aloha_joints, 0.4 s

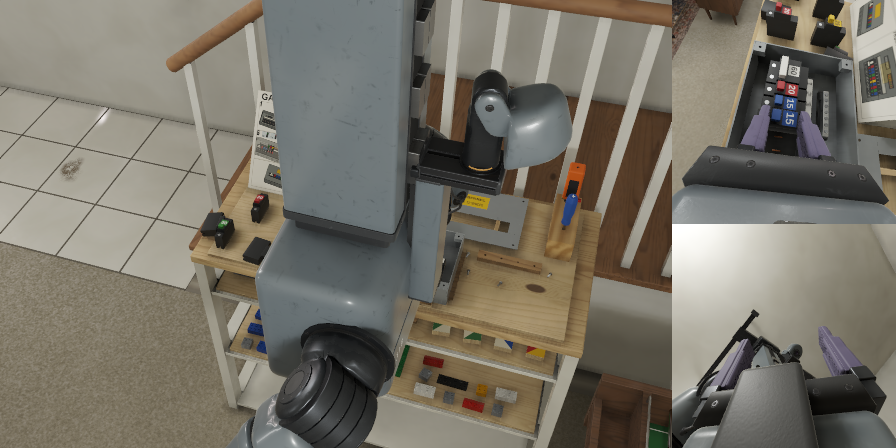R joints -43 23 -21 131 44 72 143, 240 -246 636, 38 0 92, 73 61 -30, 94. L joints -31 49 -7 45 -66 -33 46, -152 621 115, -70 -1 -71, -1 100 0, 39. Torso joints 770. Base. Camera 239 -708 1625, -25 65 -72, 94 33 -3
[-0.545, 0.860, -0.121, 0.793, -1.153, -0.581, 0.801, 0.42, -0.753, 0.397, -0.363, 2.280, 0.771, 1.264, 2.491, 1.00, 0.770, 0.000, 0.000, 0.000]

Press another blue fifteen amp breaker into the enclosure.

[-0.435, 0.813, -0.181, 0.632, -1.084, -0.589, 0.698, 0.00, -0.753, 0.397, -0.363, 2.279, 0.770, 1.264, 2.491, 1.00, 0.770, 0.000, 0.000, 0.000]
